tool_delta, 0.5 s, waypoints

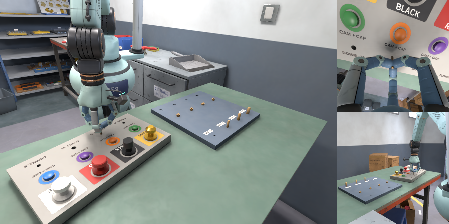R -196 331 488, 0 100 -1, -78 0 -63, 0, tips 0 -8 131, 6 4 132, -8 5 132. Base. Camera 383, 2 47 88, 100 -4 0

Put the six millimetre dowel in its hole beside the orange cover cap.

R500500522501500501520t500520482i473486469m526484469 B500500500
